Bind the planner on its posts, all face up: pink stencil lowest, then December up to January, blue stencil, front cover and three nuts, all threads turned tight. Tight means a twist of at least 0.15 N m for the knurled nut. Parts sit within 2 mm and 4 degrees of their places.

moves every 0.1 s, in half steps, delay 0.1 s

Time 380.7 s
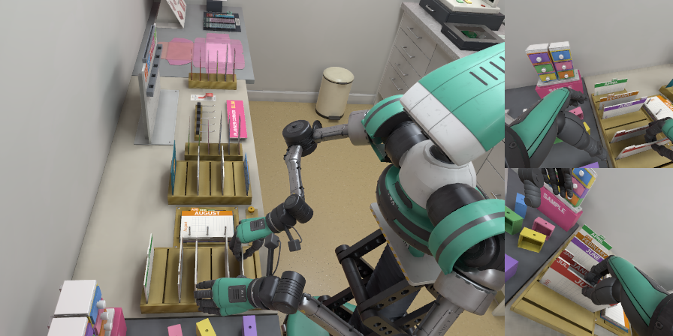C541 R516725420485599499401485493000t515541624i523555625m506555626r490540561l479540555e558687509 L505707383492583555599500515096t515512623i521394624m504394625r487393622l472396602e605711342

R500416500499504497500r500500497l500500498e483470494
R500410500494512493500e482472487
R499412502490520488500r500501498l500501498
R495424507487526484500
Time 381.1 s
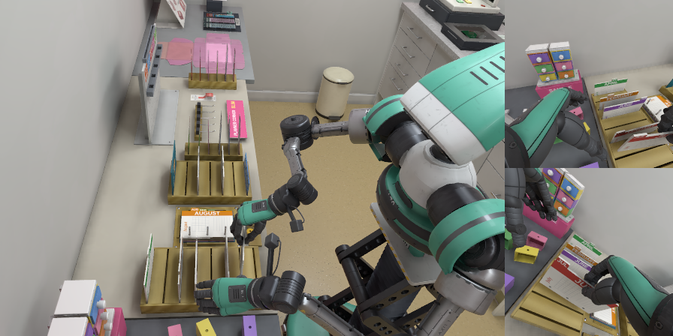C541 R516707420489599495401489502000t515541624i523555625m506554625r491540558l479540553e554681506 L505707383492583555599500515096t515512623i521394624m504394625r487393622l472396602e605711342

R490436515486528482500
R478458536484530481500r499501499l500501499
R468480556484530481500
R460494571486530482500
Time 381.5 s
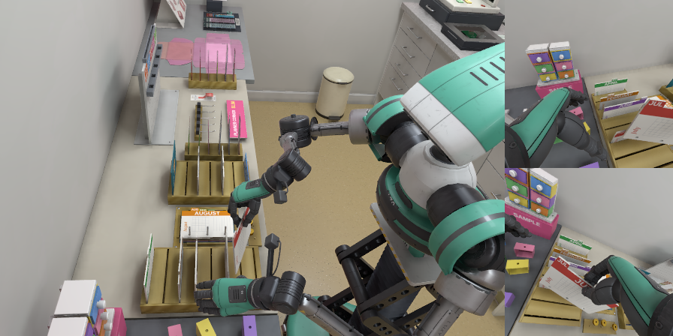C541 R512697427501599484403505524000t515541624i523555625m506554625r490541557l478541552e554680507 L505707383491583555599500515096t515512623i521394624m504394625r487393622l472396602e605711342

R458498576486530482500m499491496r500501499e515496544
R458500578486530482500
R456498577485530484500
R458500578485530484500
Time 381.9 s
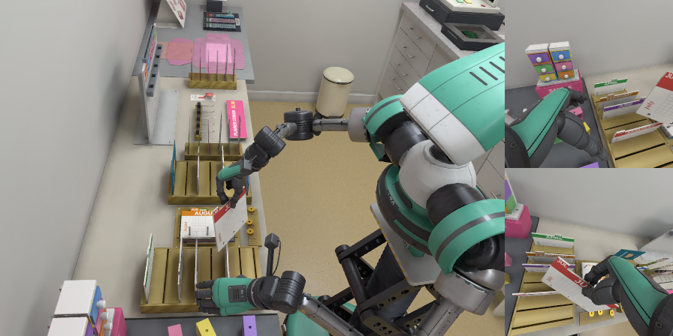C541 R504697442509596473411520541000t515541624i523555625m506554626r490542556l478541551e557680514 L505707383491583555599500515096t515512623i521394624m504394625r487393622l472396602e605711342

R458500578484530481500
R457500580484530481500
R458502578486530482500
R459500574486530482500
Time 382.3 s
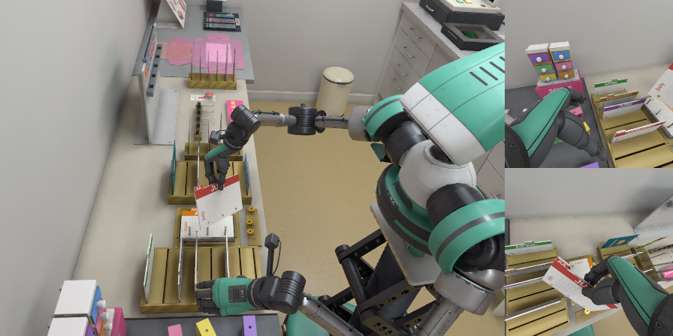C541 R494697461515589457429540558000t515541624i523555625m506554626r490542556l478541551e561679522 L505707383491583555599500515096t515512623i521394624m504394625r487393622l472396602e605711342

R464500567485530484500
R475500550485530484500e500486511
R486504531486530482500e499478513
R494514517486530482500e500490506
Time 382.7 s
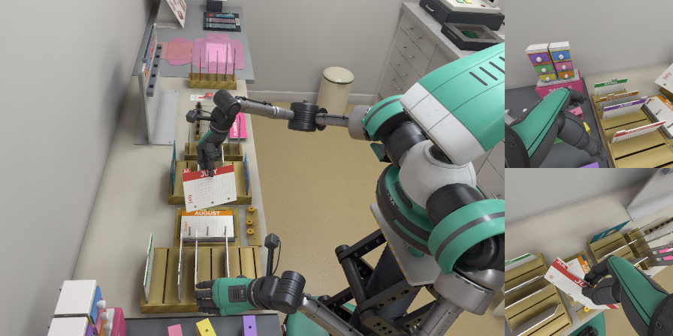C541 R488698471516581443450556566000t515541624i523555625m506554626r490542556l478541551e561677524 L505707383492583555599500515096t515512623i521394624m504394625r487393622l472396602e605711342

R498528506486530482500e503508499
R502548501486530482500
R501562503483530483500
R501568503483530483500t501517493i499491496r500501499
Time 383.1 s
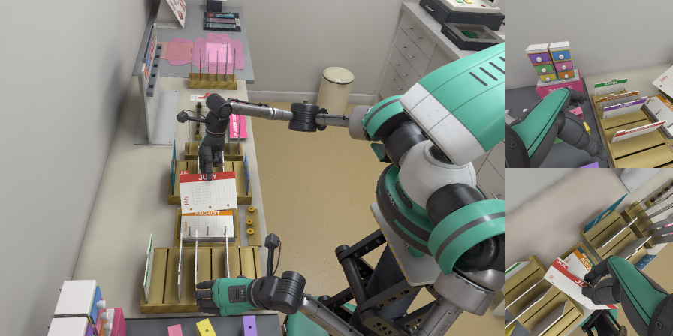C541 R488707472512571431474569567000t515541624i523555625m506554626r490542556l478541551e562680524 L505707383491583555599500515096t515512623i521394624m504394625r487393622l472396602e605711342

R501564503486528482500
R501550503489524485500
R502534501493516491500
R503516499495508496500
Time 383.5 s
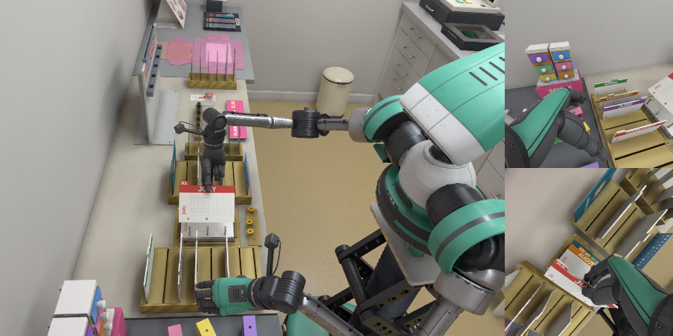C541 R488717472507564423493577564000t515541624i524555625m506554626r490543556l478541551e564685524 L505707383492583555599500515096t515512623i521394624m504394625r487393622l472396602e605711342

hold
hold
hold
R500508500
R501518498500496500500
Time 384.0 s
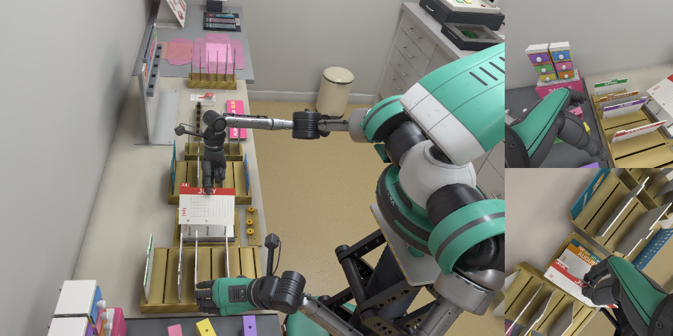C541 R488719472506563422495578563000t515541624i524555625m506554626r490543556l478541551e565686524 L505707383491583555599500515096t515512623i521394624m504394625r487393622l472396602e605711342

R502536501500494500500
R500548504501492503500
R500548511
R500542517499498502500
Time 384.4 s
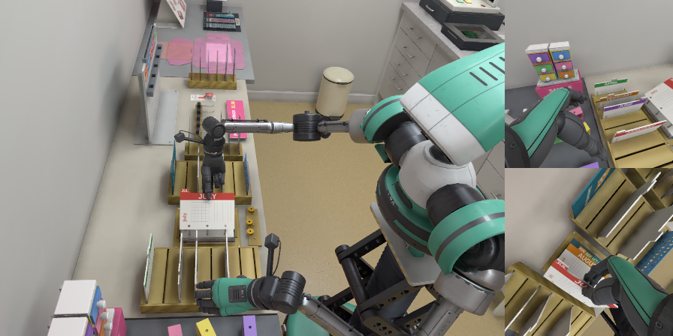C541 R488727472509563423492578563000t515541624i524555625m506554626r490543556l478541551e566689523 L505707383492583555599500515096t515512623i521394624m504394625r487393622l472396602e605711342

R501536515
R501534509
R500526504
R500516500
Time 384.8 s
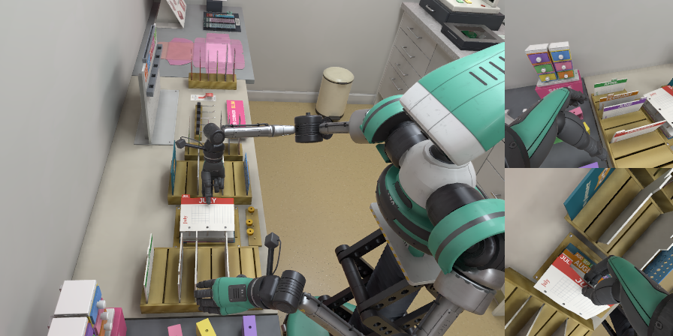C541 R488735477509563423491578562000t515541624i524555625m506554626r490543556l478541551e568690524 L505707383492583555599500515096t515512623i521394624m504394625r487393622l472396602e605711342

R501508498
hold
hold
hold
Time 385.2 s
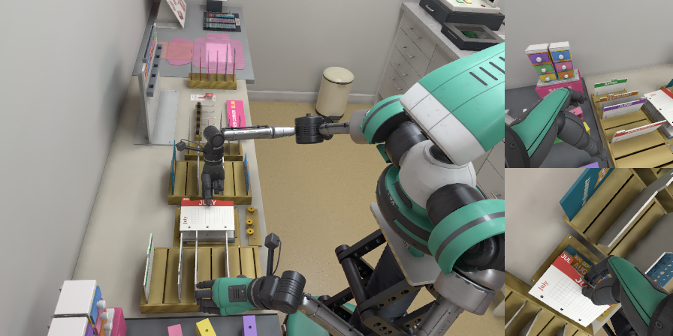C541 R488737477509563423491578562000t515541624i524555625m506554626r490543556l478541551e568690524 L505707383491583555599500515096t515512623i521394624m504394625r487393622l472396602e605711342

R501498498
R499498502
R500498504
R500498504
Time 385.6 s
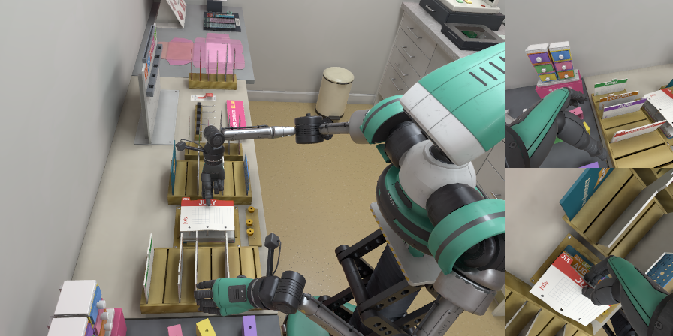C541 R488737477509563423491578562000t515541624i524555625m506554626r490543556l478541551e568690524 L505707383491583555599500515096t515512623i521394624m504394625r487393622l472396602e605711342

R500502504
R500506504
hold
hold
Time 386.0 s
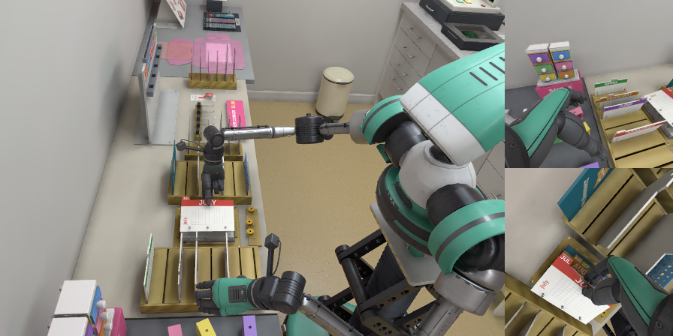C541 R488737478509563423491578562000t515541624i524555625m506554626r490543556l478541551e568691524 L505707383491583555599500515096t515512623i521394624m504394625r487393622l472396602e605711342

R500498500
hold
R500500500t501513496i499494498m500493497
R500510500t500504499i500498499m500498499
R500520500t500499500i500501500m500501500
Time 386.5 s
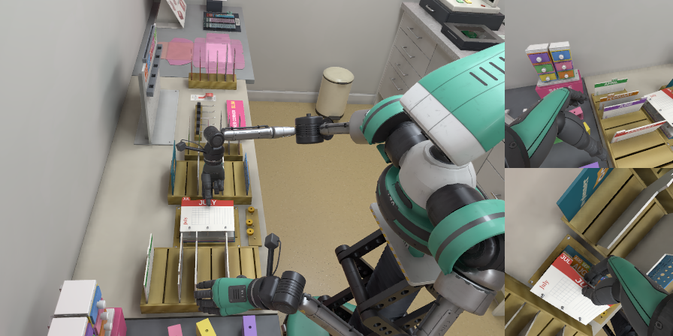C541 R488738478509563423491578562000t515541625i524555625m506554626r490543556l478541551e568691524 L505707383491583555599500515096t515512623i521394624m504394625r487393622l472396602e605711342

R501522498i500501500
R501518498t500499500i500502500m500502500
R501510503506500500500t500498500i500502500m500502500
R500500506516500502500t500493500i500506500m500505500r500499501l500499501
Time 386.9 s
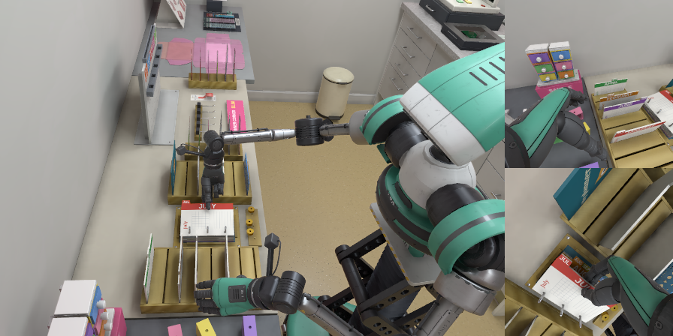C541 R488742478509563423491577563003t515539625i524557625m506557626r490543556l478541551e569692523 L505707383492583555599500515096t515512623i521394624m504394625r487393622l472396602e605711342

R498494510527500502500t500494499m500504499r500499502l500499504
R499492515535498503500r500498506l500499503
R498492516533490508500i500501500r500499504l501499506
R498490516526482510500i500498500r500498504l501499504e498482510
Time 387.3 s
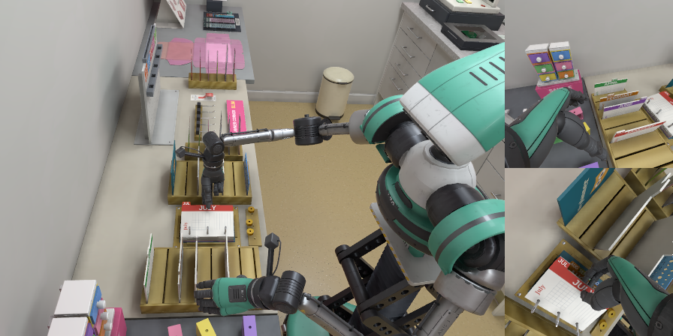C541 R487742481508578438488562577014t515533624i524563625m506561625r490541560l478540555e567690523 L505707383491583555599500515096t515512623i521394624m504394625r487393622l472396602e605711342

R500484511521474512500r500498503l501499504
R500470504515468516500r500499503l500500502
R502452501511466515500
R501434498511466515500r500500502l500500501
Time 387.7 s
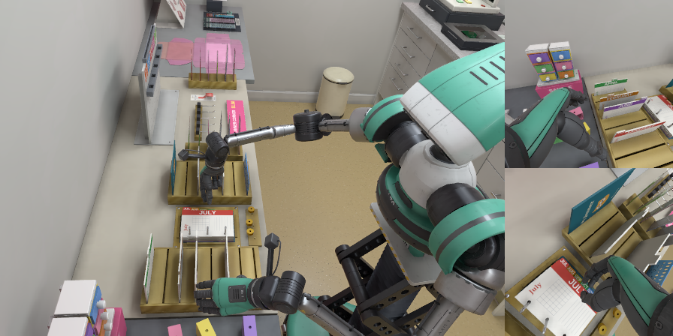C541 R487737483511587452465548581013t515533624i524561625m506561625r490539564l479539559e567686527 L505707383492583555599500515096t515512623i521394624m504394625r487393622l472396602e605711342

R500426494511468515500r500500502
R499426485511468515500r500501501
R499438459512466513500r500501501
R498452433512466513500
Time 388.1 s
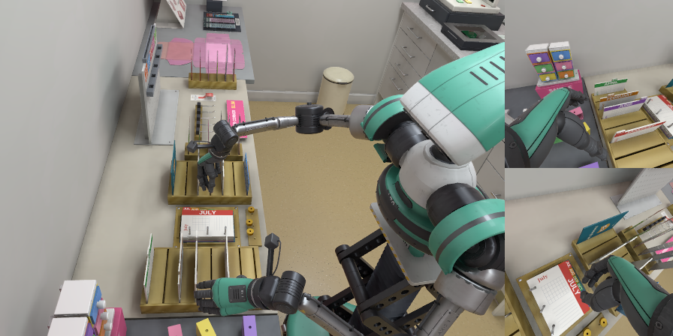C541 R487722481511592463441536573013t515533624i524561625m506561625r490540566l479539560e566681528 L505707383492583555599500515096t515512623i521394624m504394625r487393622l472396602e605711342

R497472411511466515500
R495490400513466516500e471500457
R496498393511466515500e470502450
R496498393511468517500e471504446
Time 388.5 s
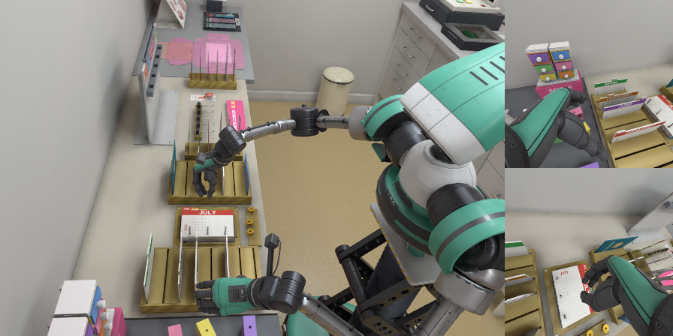C541 R486717462508597476421521557013t515533624i524561625m506561625r490540566l479539560e560681519 L505707383491583555599500515096t515512623i521394624m504394625r487393622l472396602e605711342

R498500392511468515500e473504443
R498498392511466515500e474500439
R497500394511466515500e477500438
R497500396511468517500e479498436
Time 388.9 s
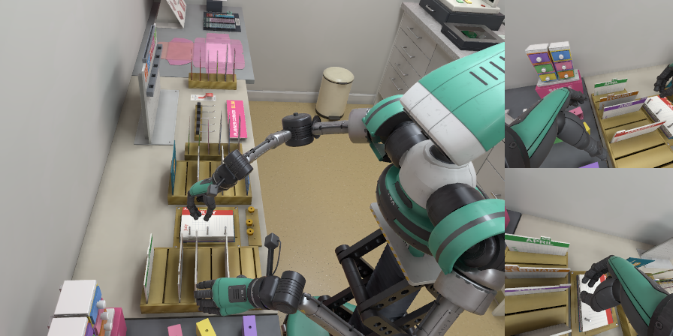C541 R485717441503599485409509539013t515533624i524561625m506561625r490540566l479539560e555682509 L505707383492583555599500515096t515512623i521394624m504394625r487393622l472396602e605711342

R498500405511468517500e483496442
R497500418511466515500
R500502444511466515500
R502506471511468515500
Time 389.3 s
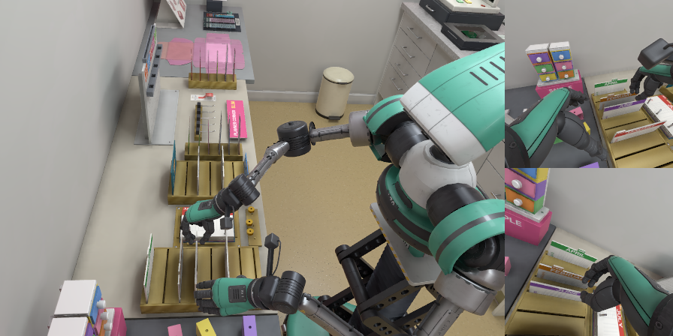C541 R484717419493600495401494512013t515533624i524561625m506561625r490540566l479539560e551681495 L505707383491583555599500515096t515512623i521394624m504394625r487393622l472396602e605711342

R502512490508474514500
R502518501505480510500
R501514503502488505500
hold
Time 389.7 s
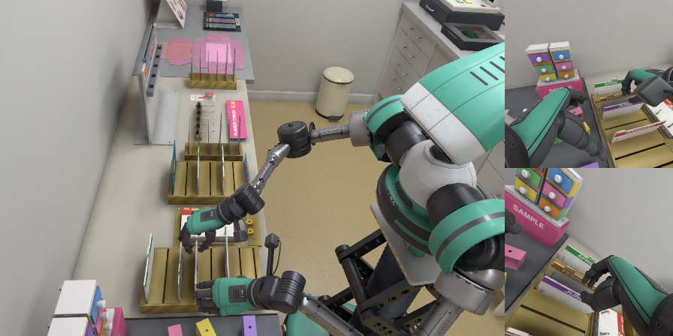C541 R484720417485599499401485493013t515533624i524561625m506561625r490540566l479539560e552682498 L505707383492583555599500515096t515512623i521394624m504394625r487393622l472396602e605711342

R500500500500500500500
hold
hold
R501510503
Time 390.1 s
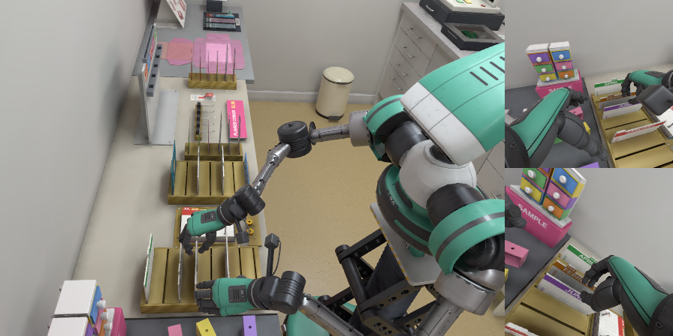C541 R484720417484599499402484492013t515533624i524561625m506561625r490540566l479539560e552682498 L505707383492583555599500515096t515512623i521394624m504394625r487393622l472396602e605711342

R501522503
R499536502
R500544500t500501500i500498500m500498500
R502540501t500503500i500496500m500495500
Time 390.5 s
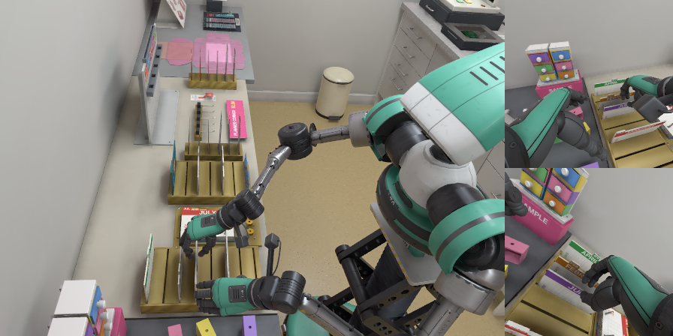C541 R484727417485599499401485493013t515533624i524560625m506561625r490540566l479539560e554685498 L505707383492583555599500515096t515512623i521394624m504394625r487393622l472396602e605711342

R501526503i500495500e502504501
R502514501t500503500i500495500m500495500
Rt500503500i500495500m500495500
R500500500t500503500i500495500m500495500
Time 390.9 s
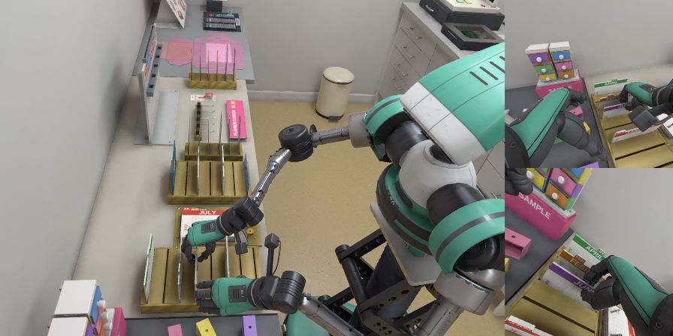C541 R484731418485599499401484493003t515536624i524554625m506554625r490540566l479539560e554686498 L505707383491583555599500515096t515512623i521394624m504394625r487393622l472396602e605711342

Rt500503500m500496500
Rt500503499i499499499m500499499
Rt501510497i498496498m499497497r500500498l500500498
R500498500t501516494i498494497m499494496r500500497l501500497
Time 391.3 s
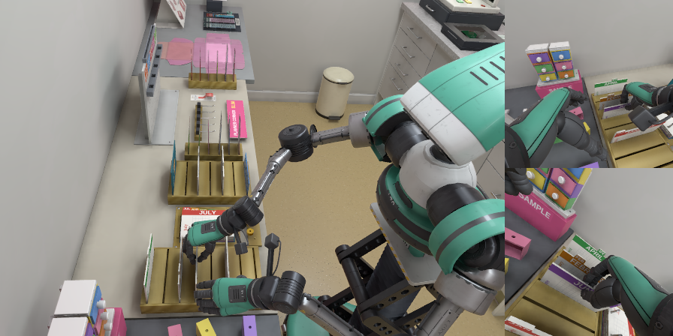C541 R484731418485599499401484493000t515537624i524553625m506553625r490540566l478539559e554686498 L505707383492583555599500515096t515512623i521394624m504394625r487393622l472396602e605711342

R500490500i498493497m499493496
R502472501t502515495i498492497m500492497r500500497l501501497
R502454501r500500497
R500432500l500500498
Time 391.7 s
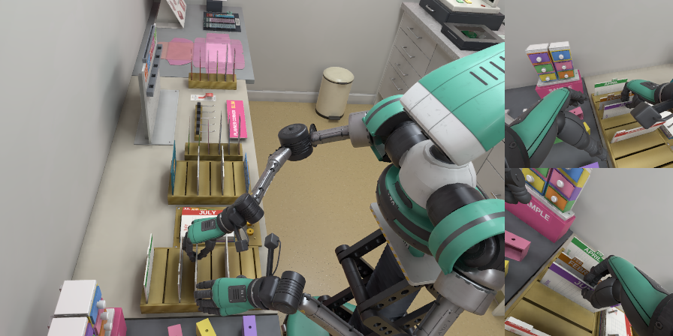C541 R484726418485599499401484493000t515539624i523552625m507552625r490540562l479540556e553684499 L505707383492583555599500515096t515512623i521394624m504394625r487393622l472396602e605711342

R498414499499504497500t501515494m499492496r500500497l500500498
R499408502495512492500e484462492
R499410502490520488500r500501497l500501498e482462485
R499420508487526484500e487468484
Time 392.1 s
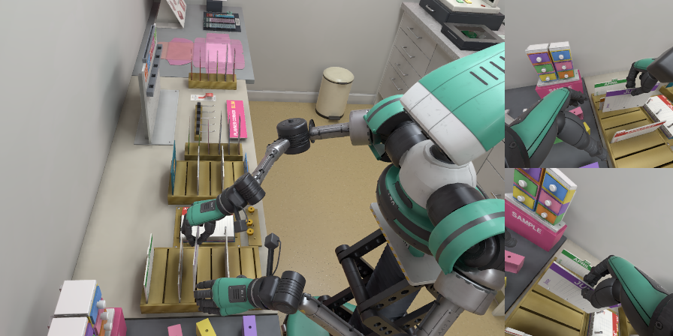C541 R484707418489599495401489502000t515539624i523552625m507552625r491540559l479540553e550677497 L505707383491583555599500515096t515512623i521394624m504394625r487393622l472396602e605711342

R500438517486528482500
R500458540484530481500r499501498l500501498
R502480563484530481500
R502492580484530481500
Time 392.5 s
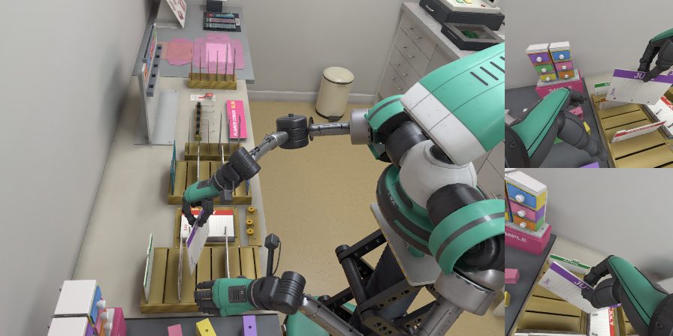C541 R485697426501599484403505524000t515539624i523552625m507552625r490542556l478541551e550674499 L505707383492583555599500515096t515512623i521394624m504394625r487393622l472396602e605711342

R503498587486530482500r500502499
R505500589486530482500
R505502589484530481500e520504555
R505500589484530481500e520500555
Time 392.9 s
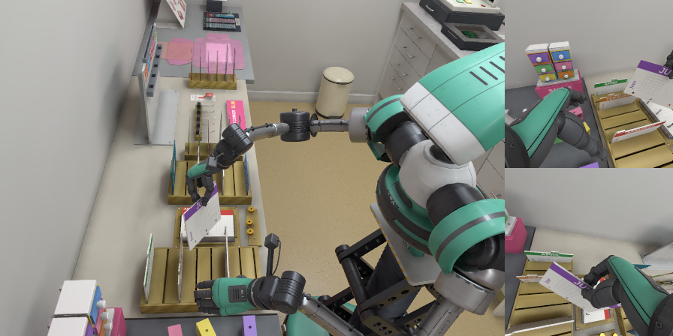C541 R486697442509596473411520541000t515539624i523552625m507552625r490543556l478542551e553676507 L505707383492583555599500515096t515512623i521394624m504394625r487393622l472396602e605711342

R505498588486530482500
R507502588486530480500
R505500588484530481500
R505500577484530481500
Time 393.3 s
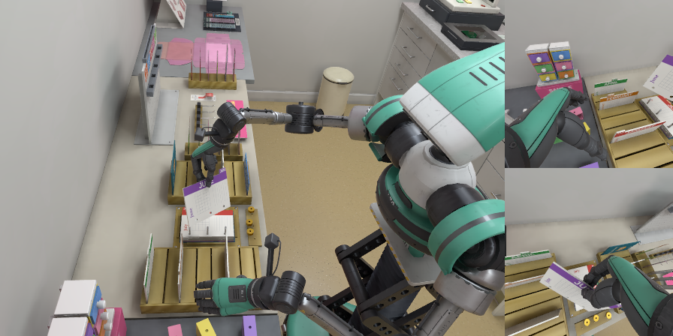C541 R487697464514589457429540558000t515539624i523552625m507552625r490543556l478542551e559677521 L505707383491583555599500515096t515512623i521394624m504394625r487393622l472396602e605711342

R503500559486528482500
R502502535486528480500
R501504515486530482500e500498500
R500516504486530482500e502492505
